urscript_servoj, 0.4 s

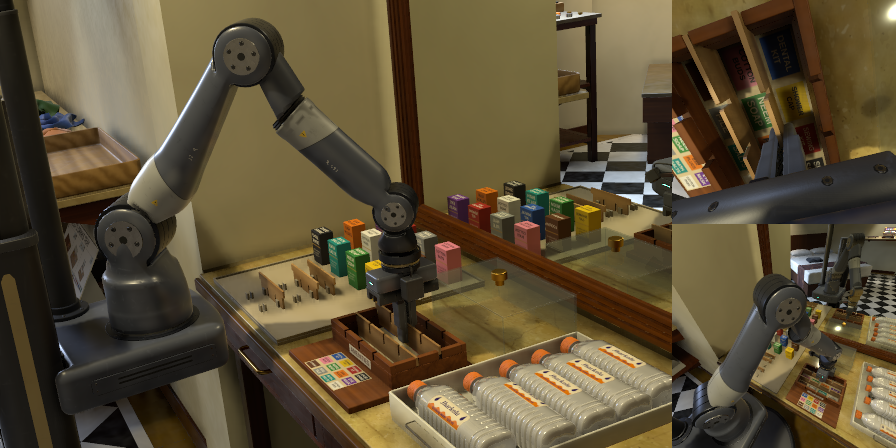R joints 38 45 92 0 43 56, 412 -271 39, 0 0 -100, 100 -7 0, 4. Torso joints 366. Base. Camera -308 -1479 700, 43 85 -31, 87 -48 -10
servoj([0.6571, 0.7839, 1.6040, 0.0004, 0.7529, 0.9831])
rq_move(247)
set_torso([0.366])
set_base([0.000, 0.000, 0.0000])

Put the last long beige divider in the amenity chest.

servoj([0.6590, 0.7990, 1.6051, 0.0003, 0.7358, 0.9816])
rq_move(255)
set_base([0.000, 0.000, -0.0001])
